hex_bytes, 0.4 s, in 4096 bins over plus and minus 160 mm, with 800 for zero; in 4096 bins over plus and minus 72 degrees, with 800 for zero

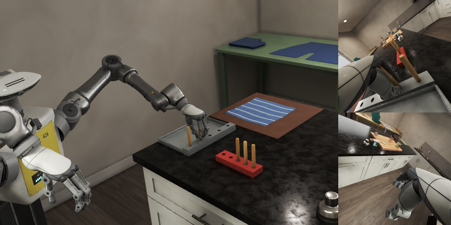R -303 544 784, 0 100 0, 94 0 -35, 71, tips 11 7 134, 25 95 136, 6 95 135, -11 96 131. L 51 817 1575, 19 97 -15, -76 24 60, 9, tips 15 -32 134, 25 -57 136, 6 -57 134, -11 -52 132. Base. Camera 1791, -4 40 91, 99 11 0

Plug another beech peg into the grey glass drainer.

7FC8038038008008004FE80080080080080080080080080080080080080882187E800800800BB17E68847FE80174E7FB80074780A80075C7FF800800800
